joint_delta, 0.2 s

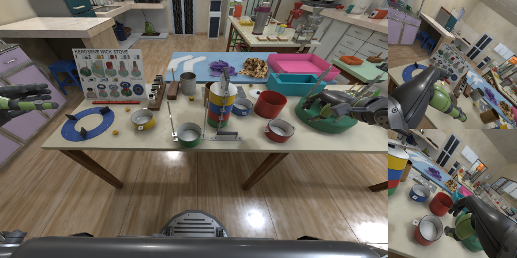R joints 104 96 -98 121 61 -47 38, 464 -426 215, 34 -1 -94, 94 -5 34, 34, tips 15 22 125, 24 71 125, 6 71 125, -10 40 66, -21 39 60. L joints 1 46 58 139 72 -85 88, 369 377 348, 69 -65 -31, -68 -74 4, 96, tips 15 12 123, 21 -106 124, 4 -106 125, -13 -107 122, -28 -104 102. Torso joints 337. Base. Camera 97 1 542, 65 1 -76, 1 -100 0

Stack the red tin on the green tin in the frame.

R490503417500409569561499t500500500r500500500l500500500 L500500500500500500500500 B500500500
